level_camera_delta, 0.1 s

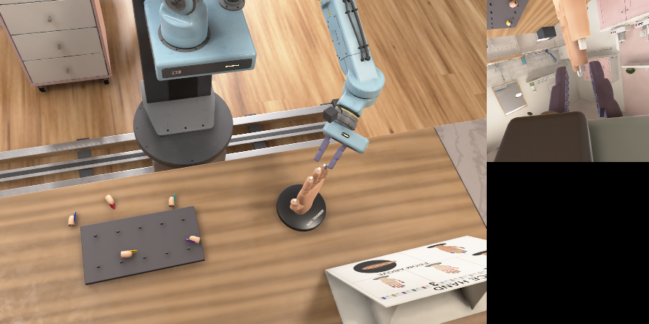R 269 898 536, -46 50 -74, 84 -5 -55, 24. Base. Camera 1129, 9 87 49, 100 -10 0

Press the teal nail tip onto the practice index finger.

R481474502494510479500
